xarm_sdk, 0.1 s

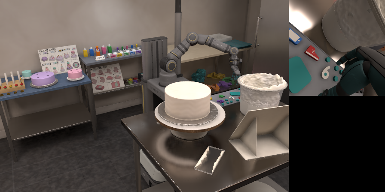R 356 388 119, -16 -12 -98, 97 -23 -13, 47, tips 12 -1 105, 13 79 106, 5 36 63. Base. Camera 1787 -978 895, -83 37 -42, 43 90 -4
arm.set_servo_cartesian([355.9, 387.6, 118.5, -172.7, 8.8, 77.9])
arm.set_gripper_position(492)
arm.move_thumb(12.4, -1.4, 104.9)
arm.move_index(12.8, 79.4, 105.6)
arm.move_middle(4.9, 36.3, 62.5)
base.move(0.0, 0.0, 0.0)

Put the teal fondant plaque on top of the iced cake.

arm.set_servo_cartesian([349.6, 407.6, 81.9, -177.7, 10.1, 61.6])
arm.set_gripper_position(490)
arm.move_thumb(12.4, -1.3, 104.9)
arm.move_index(12.9, 79.6, 105.6)
arm.move_middle(4.8, 36.2, 61.8)
